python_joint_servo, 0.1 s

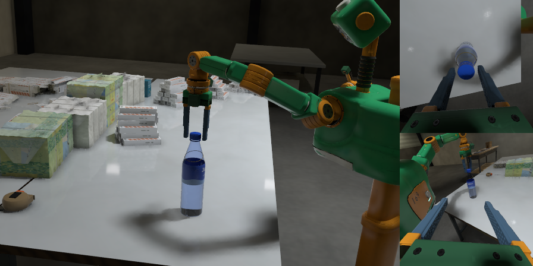R joints 10 43 28 125 -52 91 -19, 270 -109 328, 8 97 -21, 95 -14 -28, 80. L joints -27 120 25 71 -63 95 -61, 340 403 265, -1 0 -100, -83 -56 0, 48. Torso joints 774. Camera -647 1193 681, 74 -60 -31, -62 -78 6
right.servo_j([0.175, 0.744, 0.480, 2.183, -0.911, 1.583, -0.332])
right.gripper.move(0.080)
left.servo_j([-0.466, 2.101, 0.443, 1.232, -1.104, 1.652, -1.063])
left.gripper.move(0.048)
torso.move(0.774)

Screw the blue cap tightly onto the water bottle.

left.servo_j([-0.466, 2.100, 0.441, 1.229, -1.102, 1.652, -1.056])
